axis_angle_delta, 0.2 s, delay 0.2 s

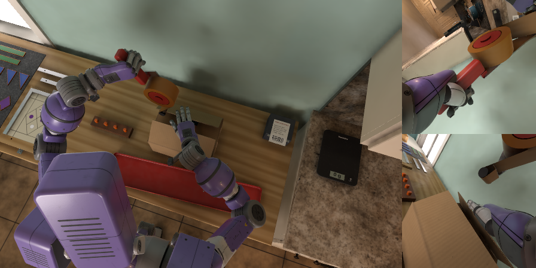R 498 -15 187, 24 3 -97, 82 53 22, 29, tips 56 104 75, 27 141 100, 5 153 102, -17 145 97. L 591 160 538, 100 -6 -4, 5 98 -20, 0, tips 35 -74 95, 20 -43 112, 5 -32 75, -8 -24 76. Base. Camera 159 -184 1219, 33 10 -94, 31 -95 1

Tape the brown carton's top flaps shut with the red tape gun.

right position: -0.8 0.0 -3.2; rotation: 0.69 -0.71 0.11 0.7; thumb: 0.1 0.0 0.0; index: 0.0 0.3 -0.4; middle: 0.0 0.0 0.0; ring: 0.0 0.0 0.0
left position: 0.0 -4.9 -0.3; rotation: 0.95 0.03 0.30 3.4; thumb: 0.1 -1.6 -2.0; index: 0.0 0.6 -0.4; middle: 0.0 -0.1 -0.5; ring: 0.0 0.1 -0.2
base: 0.0 0.0 0.0
